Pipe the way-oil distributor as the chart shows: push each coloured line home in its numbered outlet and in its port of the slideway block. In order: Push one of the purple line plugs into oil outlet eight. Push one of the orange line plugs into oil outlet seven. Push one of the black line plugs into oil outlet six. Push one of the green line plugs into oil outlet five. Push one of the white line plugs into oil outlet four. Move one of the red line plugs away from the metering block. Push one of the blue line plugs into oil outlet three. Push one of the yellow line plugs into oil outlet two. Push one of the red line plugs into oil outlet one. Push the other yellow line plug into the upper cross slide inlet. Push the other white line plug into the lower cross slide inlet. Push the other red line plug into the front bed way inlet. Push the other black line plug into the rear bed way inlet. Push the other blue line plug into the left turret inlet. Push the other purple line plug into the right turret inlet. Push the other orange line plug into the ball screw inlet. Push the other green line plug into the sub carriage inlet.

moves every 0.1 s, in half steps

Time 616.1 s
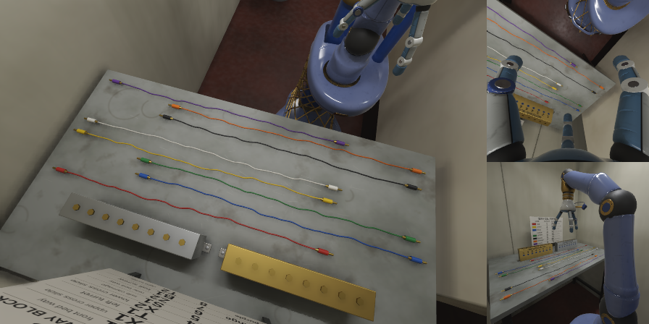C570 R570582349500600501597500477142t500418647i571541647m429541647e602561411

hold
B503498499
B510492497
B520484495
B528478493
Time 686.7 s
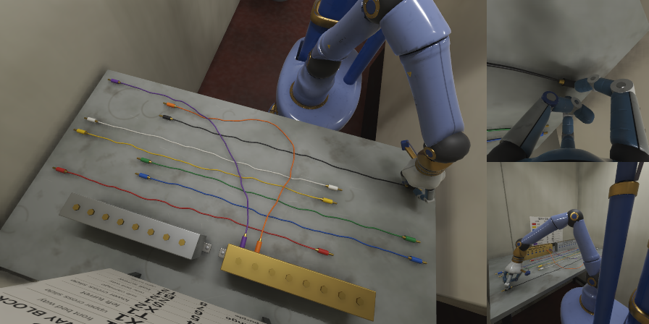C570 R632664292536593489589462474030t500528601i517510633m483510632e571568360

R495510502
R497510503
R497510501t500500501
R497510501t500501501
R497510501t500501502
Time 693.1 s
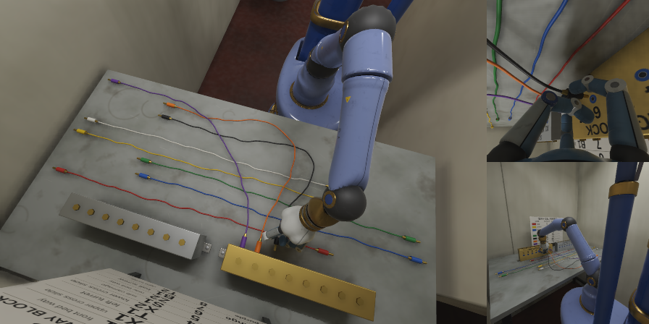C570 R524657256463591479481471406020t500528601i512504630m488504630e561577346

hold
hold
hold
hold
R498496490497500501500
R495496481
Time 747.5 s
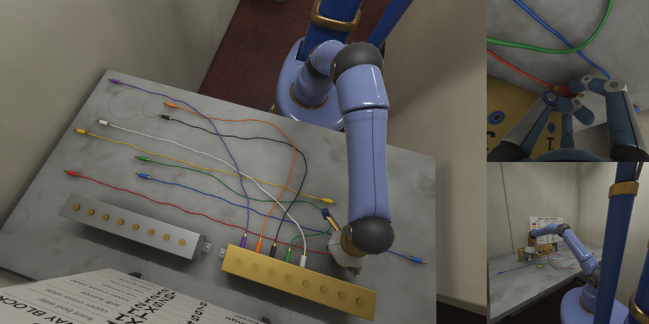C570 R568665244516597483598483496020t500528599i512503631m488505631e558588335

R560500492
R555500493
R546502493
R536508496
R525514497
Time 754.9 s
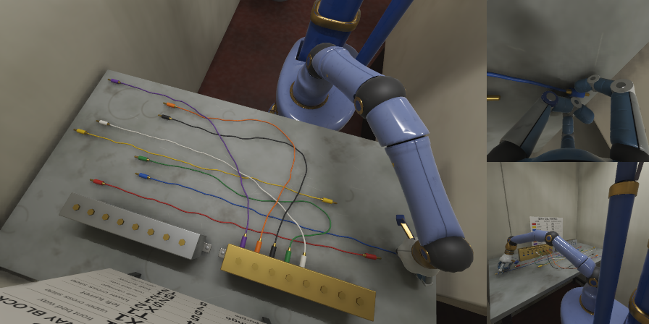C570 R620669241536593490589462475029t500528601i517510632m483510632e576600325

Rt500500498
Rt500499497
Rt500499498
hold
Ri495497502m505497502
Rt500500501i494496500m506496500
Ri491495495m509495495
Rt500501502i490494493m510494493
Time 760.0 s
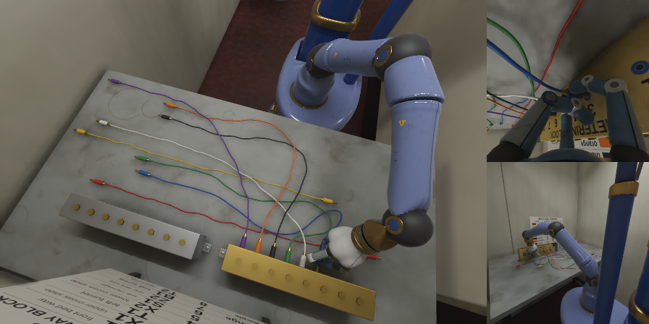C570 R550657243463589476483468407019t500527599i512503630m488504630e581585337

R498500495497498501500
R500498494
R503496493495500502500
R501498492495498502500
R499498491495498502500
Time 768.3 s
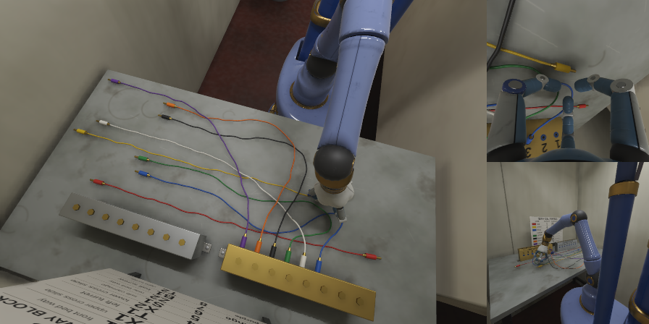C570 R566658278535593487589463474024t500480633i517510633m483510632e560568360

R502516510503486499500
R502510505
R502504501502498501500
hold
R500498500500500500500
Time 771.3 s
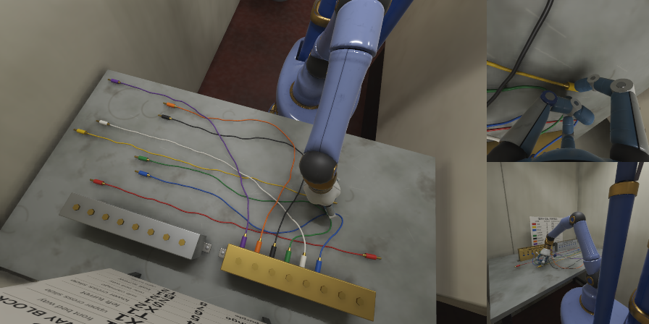C570 R563666282536593491590462477029t500528599i517510633m483510632e557570358

R497510501t500501502
R498508499
R500506500t500500498
R500506500
R500506500t500499498
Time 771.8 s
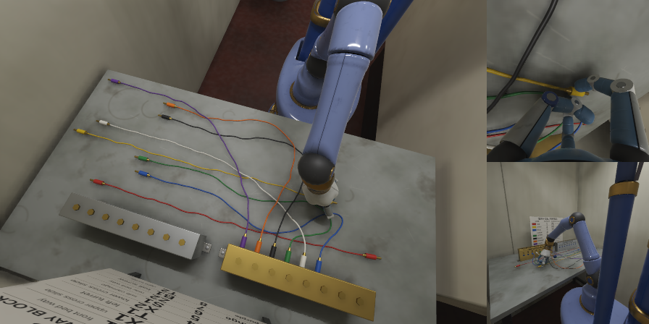C570 R562668282536593491590462477030t500528600i517510633m483510632e557571357

R500506500
R500506500
R500506500t500500501
R500500500
Rt500501502
Rt500501502
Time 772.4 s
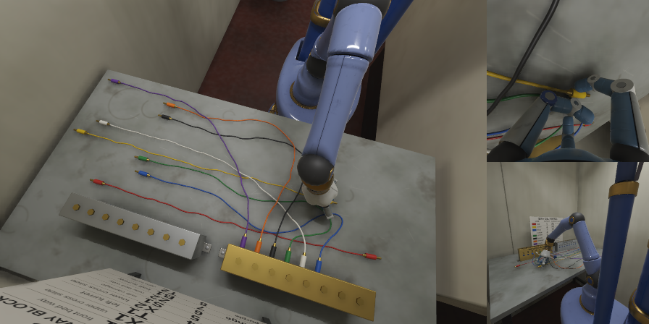C570 R562669282536593491590462477029t500528600i517510632m483510632e557571357

hold
Rt500499498
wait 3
R500498500
R500496500
Rt500501501
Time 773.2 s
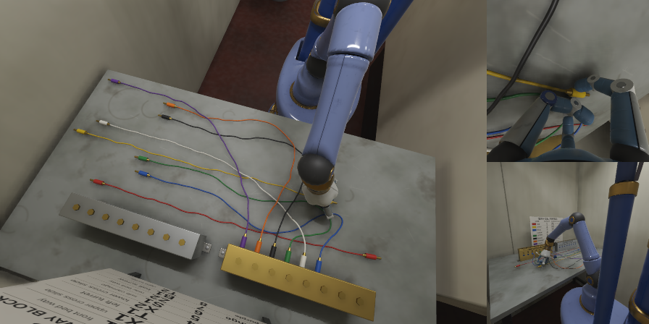C570 R562669282536593491590463477029t500527599i518510633m483510632e557571357

Rt500501502
Rt500501502
Ri498499501m502498501
Rt500499499i494497502m505496502
Rt500499498i491495496m508495496
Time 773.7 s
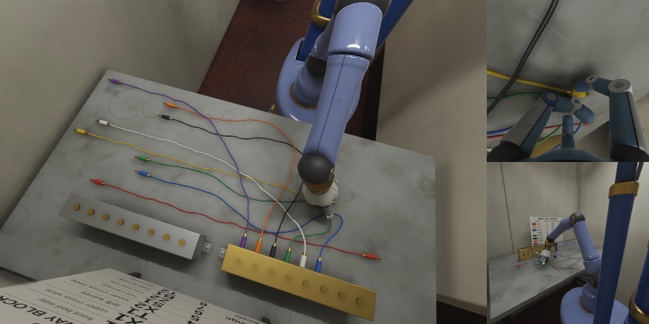C570 R563669282536593491590462477025t500528600i515509634m485508634e557571357

Ri490495493m509495494
Ri490494493m510495493
Ri490496492m510496492
Ri489498492m511498492
Rt500500501
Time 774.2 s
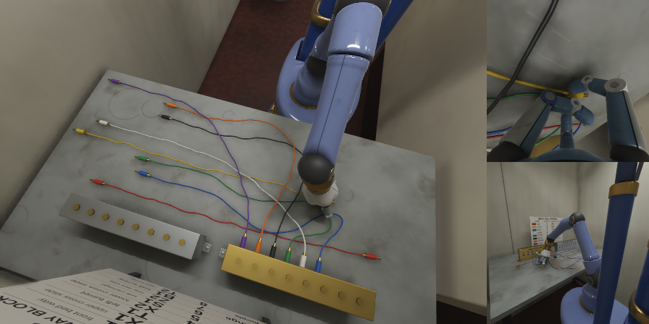C570 R562669282536593491590463477020t500527599i512504630m488504630e557571357

Rt500501502i489500493
Rm511500494
hold
hold
R500482500
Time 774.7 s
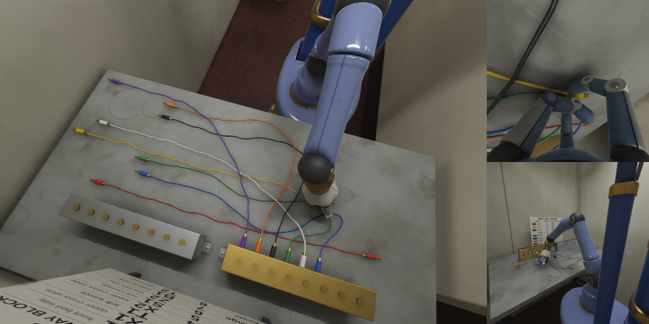C570 R562669282536593491590463477020t500528601i512504630m488504630e557571357

R501460498500502500500
R508440490498506499500
R518432473497508501500
R538446440497512501500
R557468411497516501500
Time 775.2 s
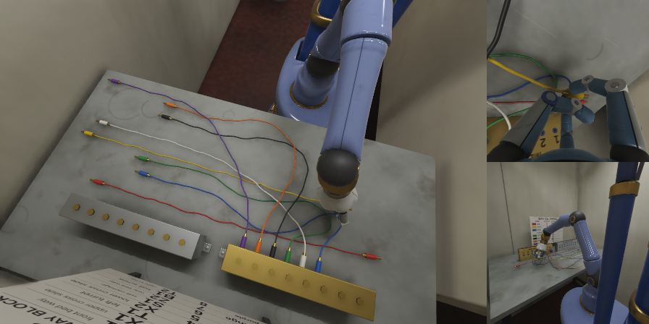C570 R568654273534593486588463470020t500528601i512504630m488504630e560569359

R562488398497520501500
R561496402497526503500
R541502428494538504500
R519504454491550507500
R503502471490556509500
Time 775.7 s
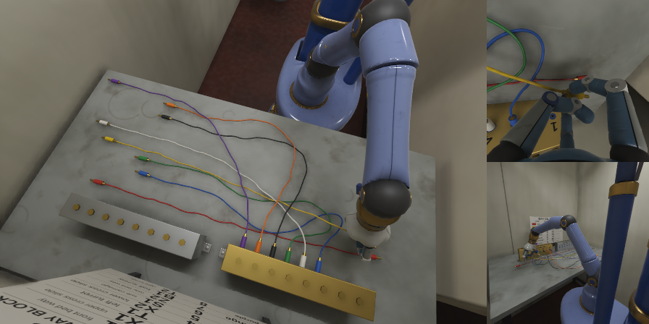C570 R578653253525593475578465448020t500528601i512504630m488504630e566575348

R499502476492558510500
R493504480492558510500
R489506485494558510500
R484504487495558511500
R484504487497558512500
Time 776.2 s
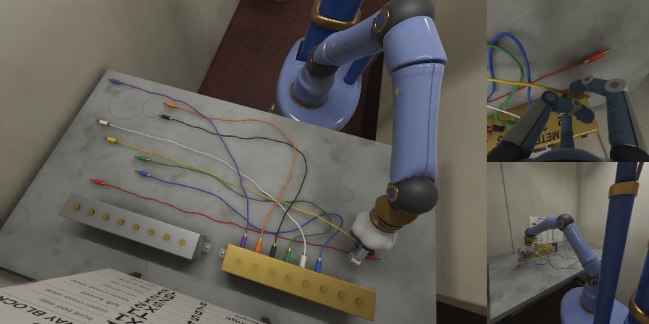C570 R576654248499593463543467416020t500528601i512504630m488504630e577574350

R482506490499558513500
R482506492501558513500
R479506493501554513500e552532474
R477506493502550512500e547536472
R476504494502544510500
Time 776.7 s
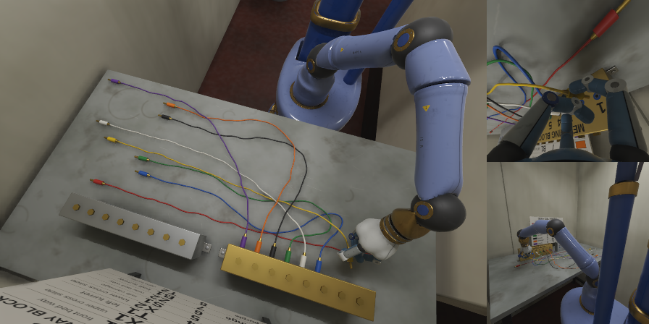C570 R569656246470591472496470405020t500528601i512504630m488504630e590581344

R474506494503538508500
R471508492502524505500
R471508492501512503500
R478504495499506502500
hold
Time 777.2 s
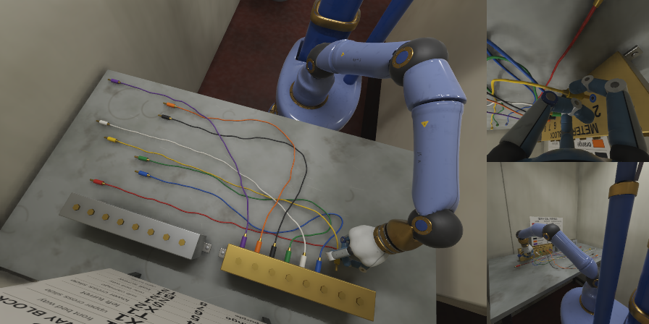C570 R562657244463591479481470406020t500528601i512504630m488504630e591587338

hold
hold
hold
hold
hold
R496498490502500501500
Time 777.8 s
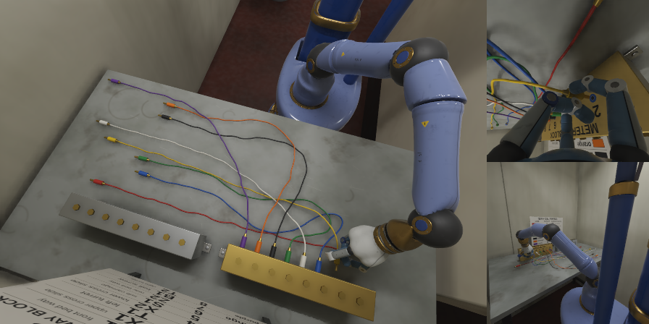C570 R562657244463590479481470406020t500528601i512504630m488504630e591587338

R493500482
R490502483
R490502492501500498500
R493502495
R493502495
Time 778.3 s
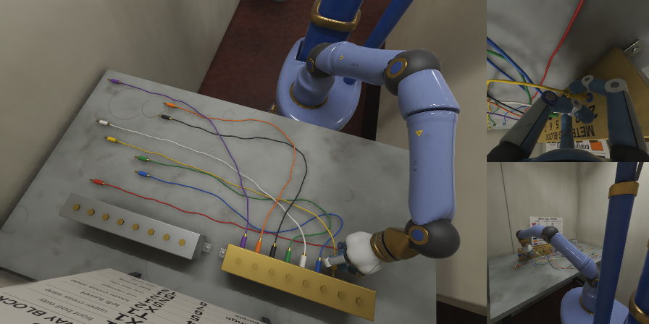C570 R560658241463591480481472406020t500528601i512504630m488504630e589590334

R493502495
R493502495
R498500495497498503500
R500498494492498503500
R503496493492498503500
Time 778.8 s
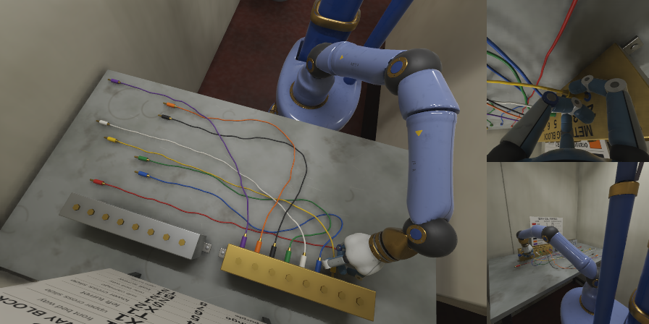C570 R559658239462589476483468407020t500528601i512503630m488504630e590590334

R501498492493496501500
R499498491493496501500
R498498490493498501500
R498500490
R499500493497500501500
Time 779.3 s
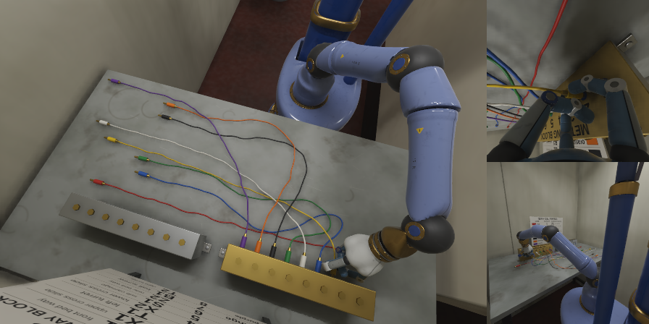C570 R559658237462588472485464408020t500528601i512502629m488502629e590589335

hold
hold
hold
Rt500499498i505503499m495503499
Ri509508507m491508507
Ri507511506m493511506
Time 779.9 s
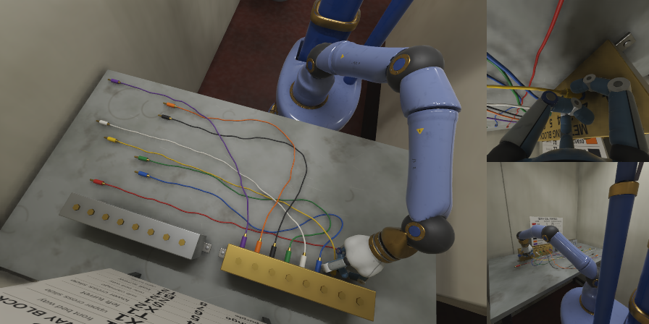C570 R559658237461587471485463408027t500528599i517506632m483506632e590590335

Ri506509506m494510506
Ri499502503m501502503
Rt500500501i495497502m505497502
Rt500501502i495496502m505496502
Ri495496502m505496502
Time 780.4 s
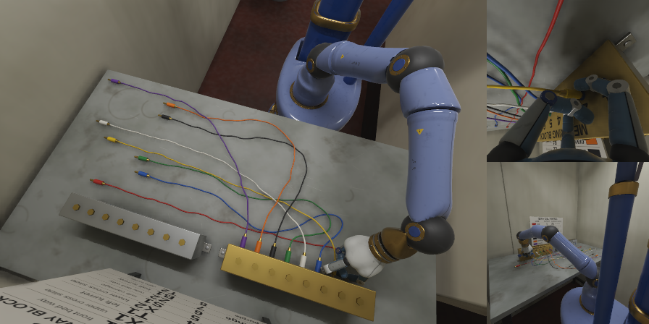C570 R559658237461587471485463408027t500528601i516509637m484510637e590590335

Rt500501502i498498502m502498502
Ri500500503m500499503
Rt500500501i501501503m499501503
Rt500499499i502501503m498501503
R501498503i504502505m496503505
R509488519i504502505m496503505
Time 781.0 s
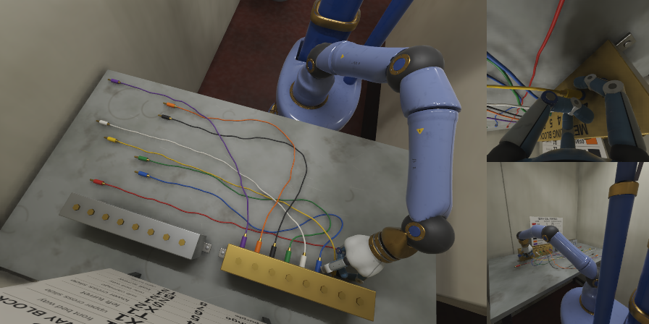C570 R559657237461587471485463408030t500528601i518510643m482510643e590590335

R516480535t500500501i505503505m495503505
R513482531
R508490516t500501501
hold
hold
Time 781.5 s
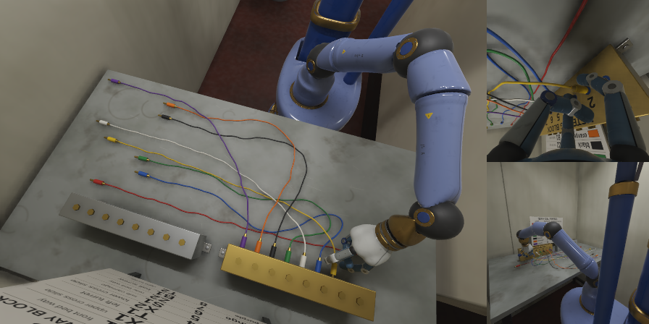C570 R562654242461587471485463408036t500529602i521512647m478513647e592584341

hold
Ri492495500m508495500
Ri484491493m516491493
Ri484491493m516490493
Ri484491491m516490491
Ri487492493m513492493
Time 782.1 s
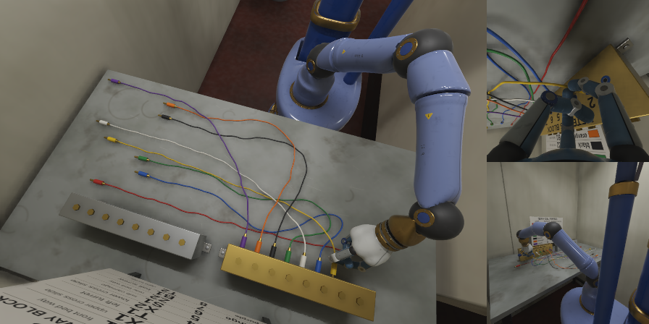C570 R562654242461587471485463408015t500529602i508504642m492504642e592585341

Ri486493492m514493492
hold
Rt500500499m512496493
Rt500499498i488496493
hold
Rm512496494
hold
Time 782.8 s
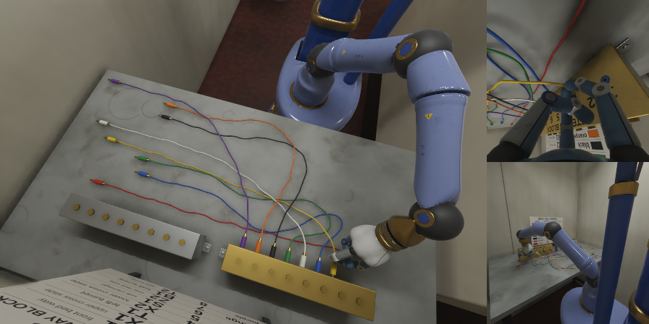C570 R562654242461587471485463408011t500528600i506500642m494501642e592585341

hold
R498500495
R496500488
R494500482t500501503
R493502480t500501502i488500494m511500495
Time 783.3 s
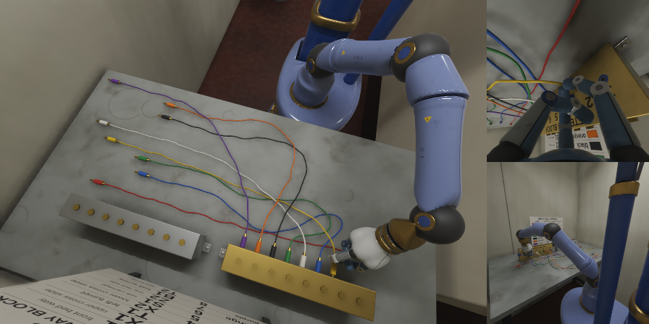C570 R561654241461588471485463408014t500528601i507495641m494495641e591586339

R494502478t500500499i489503496m510503497
R492502477i490506497m509507498
R492502477i490508498m508509499
R491502475i487507496m512507497
R491502475
